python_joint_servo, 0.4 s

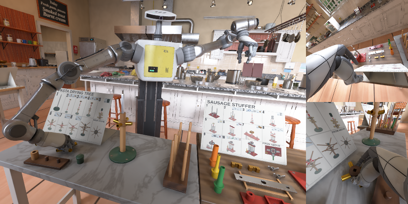R joints 42 62 -109 32 -17 92 64, 396 -554 26, -56 12 -82, 19 98 1, 20, tips 14 23 134, 18 72 135, 7 47 75, -11 44 67. L joints 92 122 -75 122 -79 65 -156, 427 420 504, 0 0 -100, -100 0 0, 24, tips 14 -23 134, 17 -78 135, 7 -47 80, -11 -43 71. Torso joints 793. Base. Camera 1129 -313 471, -93 26 -27, 26 97 6
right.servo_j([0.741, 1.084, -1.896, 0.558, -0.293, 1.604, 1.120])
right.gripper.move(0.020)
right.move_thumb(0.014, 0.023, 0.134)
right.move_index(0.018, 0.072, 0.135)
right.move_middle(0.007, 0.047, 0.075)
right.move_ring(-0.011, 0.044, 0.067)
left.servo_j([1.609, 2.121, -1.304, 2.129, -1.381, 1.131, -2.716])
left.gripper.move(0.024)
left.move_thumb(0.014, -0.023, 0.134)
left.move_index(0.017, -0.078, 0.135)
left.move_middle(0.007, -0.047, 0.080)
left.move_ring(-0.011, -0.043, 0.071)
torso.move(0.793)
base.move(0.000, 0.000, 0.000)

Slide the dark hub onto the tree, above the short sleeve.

right.servo_j([0.803, 1.194, -1.878, 0.739, -0.341, 1.555, 1.193])
right.gripper.move(0.005)
right.move_thumb(0.016, 0.050, 0.126)
right.move_index(0.020, 0.046, 0.126)
right.move_middle(0.007, 0.047, 0.070)
right.move_ring(-0.011, 0.045, 0.063)
left.servo_j([1.609, 2.122, -1.304, 2.130, -1.380, 1.130, -2.717])
left.move_index(0.016, -0.079, 0.135)
left.move_middle(0.007, -0.047, 0.081)
